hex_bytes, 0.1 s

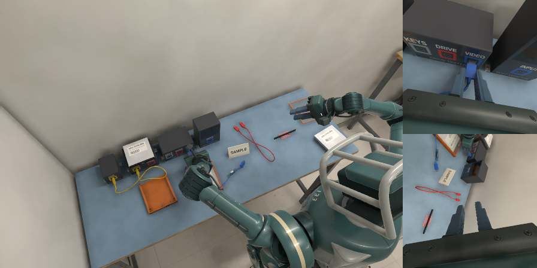R 341 851 647, -72 64 28, -60 -77 24, 23. L -90 1148 643, -30 66 69, 91 0 41, 19. Base. Camera 1196, -3 83 55, 100 4 0

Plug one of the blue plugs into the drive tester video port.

800800800800800800CB0806801807800800800FFF800800800
